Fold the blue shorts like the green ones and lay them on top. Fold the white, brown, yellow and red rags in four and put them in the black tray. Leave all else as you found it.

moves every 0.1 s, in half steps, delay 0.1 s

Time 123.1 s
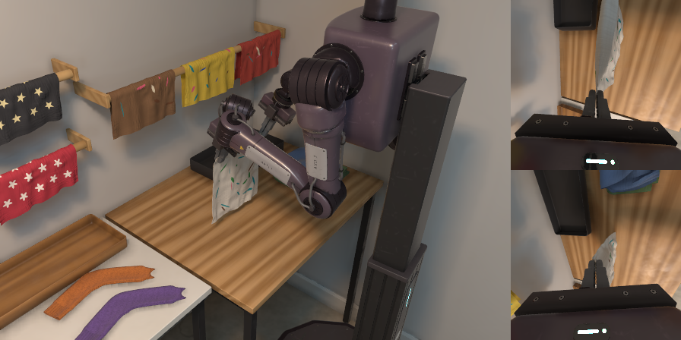C532 R512684597459591512572540443003e615663564 L478683556474592531572540442003e545664484

R533506472e550486508 L535508471e512500449
R539522468499500498500e552482501 L539522468499500498500e508498443
R530530475499500496500e536486496 L530530475497500497500e496498451
R515532487497500497500e513494482 L515532487497500497500
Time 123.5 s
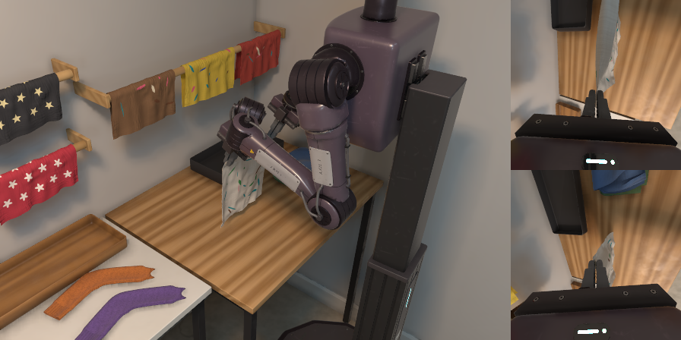C532 R519684591459590513571541443003e626660567 L485684550474591532571541443003e548664472

R495530504495500497500e485504469 L495532504497500497500
R478530517497500497500e461512466 L478530517499500496500
R466530525497500497500 L466530525498500494500
R463530530499500496500 L461530530497500497500
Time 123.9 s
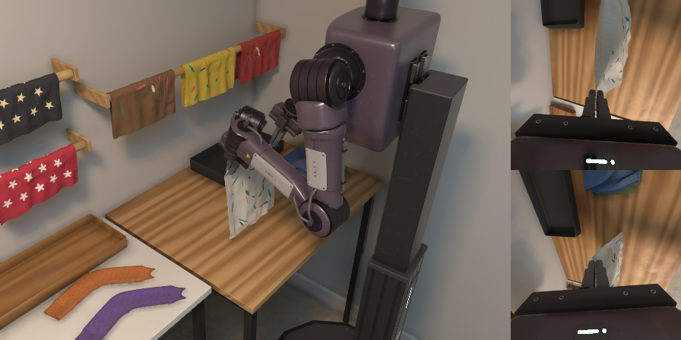C532 R518691592461592511572537442003e624660561 L485691550476592530572538442003e541664468

R465528529499500496500 L465528531497500497500
R469528528497500497500 L468528526497500497500
R470530525497500497500 L470528525497500497500
R471530523497500497500 L471530523496500495500
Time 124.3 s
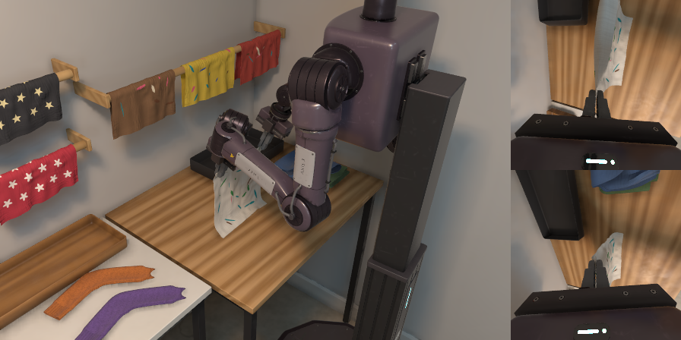C532 R510699598464593508574534441003e611663558 L476698557479594528574534441003e531665474

R471530523496500495500 L471532521496500495500
R471532523496500495500 L471532523496500495500
R475534522496500495500 L473534520496500495500
R476534519496500495500 L476534519496500495500
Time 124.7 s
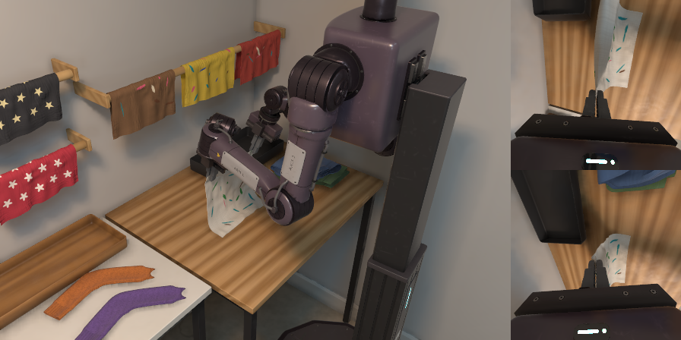C532 R503706604468595506575529440003e600664558 L469706562483595524575529440003e522664478

R478536517497500497500 L480536516497500497500
R482538516497500497500 L484538517497500497500
R487536512497500497500 L485536513497500497500
R488532510497500497500 L488532510497500497500
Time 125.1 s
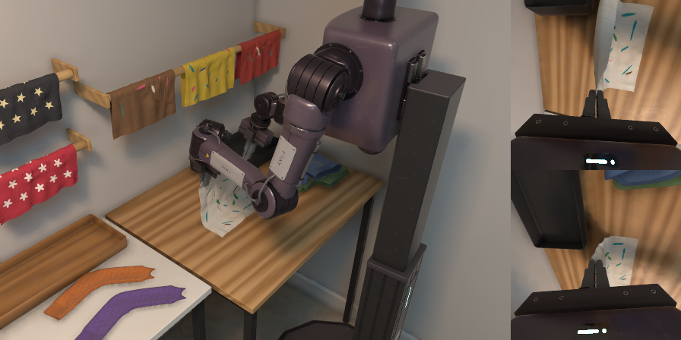C532 R498715608471596503576524440003e591664560 L464715567486597521576524439003e514663481

R492526509497500497500 L492524507
R497518505 L495516504499500498500
R501506502 L500508500
R502500499
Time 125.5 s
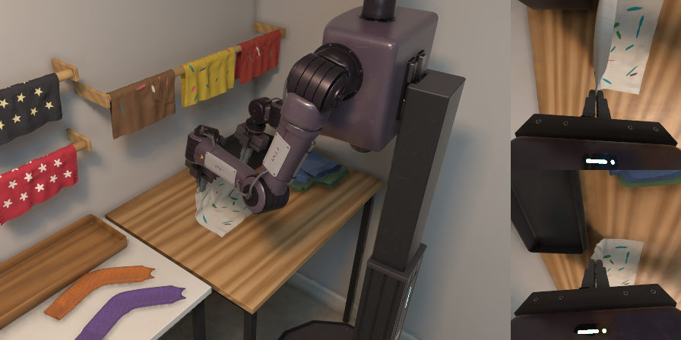C532 R495721610474596501577521439003e587664561 L462721569489597520576521439003e509661483

hold
hold
hold
R506502492499502498500 L506502492499500498500
